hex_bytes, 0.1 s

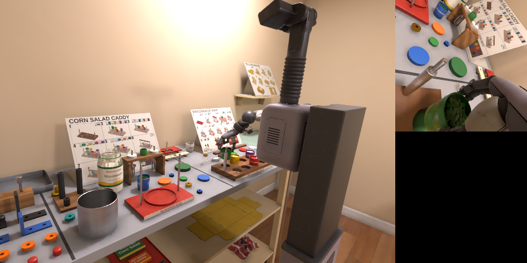R 175 350 1110, 1 100 0, -100 1 4, 47, tips 12 9 105, 20 69 105, 5 69 105, -9 37 47. Base. Camera 1317, 1 23 97, 100 -6 0

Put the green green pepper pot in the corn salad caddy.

800800800800800800995800800800800800800800800800800800800800800800
